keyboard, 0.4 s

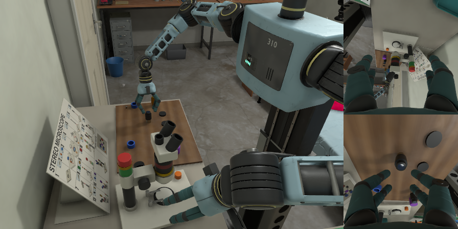R -104 707 1018, 7 97 -25, 96 0 27, 41, tips 19 -29 131, 19 29 131, -19 28 131, -19 -28 131. L 63 464 338, -25 84 49, -89 0 -46, 112, tips 19 66 131, 19 -66 131, -19 -66 131, -19 66 131. Base. Camera 811, 1 59 81, 100 -1 0

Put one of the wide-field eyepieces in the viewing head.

R> f22 s1 l1
